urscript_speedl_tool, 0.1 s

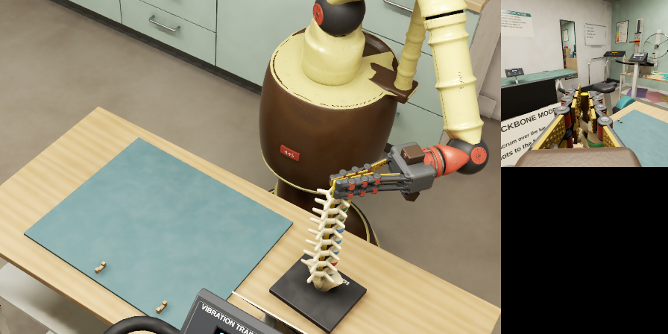R 226 1034 973, -95 1 -32, -32 -1 95, 13. Base. Camera 1417, 4 72 70, 100 -5 0

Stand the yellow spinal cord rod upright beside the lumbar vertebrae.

speedl(in_tool([0.000, 0.000, 0.000, 0.00, 0.00, 0.00]), a=5)
rq_move(198)
set_base([0.000, 0.000, 0.00])
